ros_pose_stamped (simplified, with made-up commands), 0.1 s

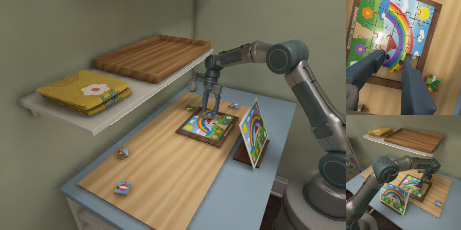R 655 -59 60, -7 29 -95, 97 23 0, 44. Base. Camera 45 783 694, 60 -59 -54, -71 -70 -1
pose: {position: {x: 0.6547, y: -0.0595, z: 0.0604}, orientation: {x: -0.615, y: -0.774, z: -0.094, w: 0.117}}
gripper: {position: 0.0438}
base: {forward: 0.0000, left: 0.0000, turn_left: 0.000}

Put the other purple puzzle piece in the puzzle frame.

pose: {position: {x: 0.6546, y: -0.0602, z: 0.0552}, orientation: {x: -0.617, y: -0.773, z: -0.093, w: 0.116}}
gripper: {position: 0.0342}
base: {forward: -0.0001, left: -0.0001, turn_left: 0.000}
